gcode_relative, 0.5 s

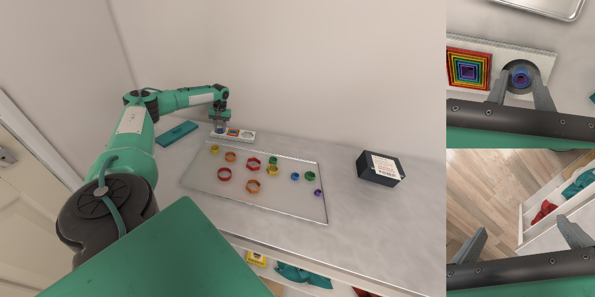R 430 -444 266, 0 0 -100, 0 100 0, 110. L 609 642 31, -1 0 -100, -55 84 1, 37. Base. Head 48 41. Camera 111 63 551, 51 56 -65, 74 -67 0

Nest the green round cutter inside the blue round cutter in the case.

T2 G91 G1 X0.7 Y-6.3 Z20.0 A0.0 B0.0 C0.0 S32.1
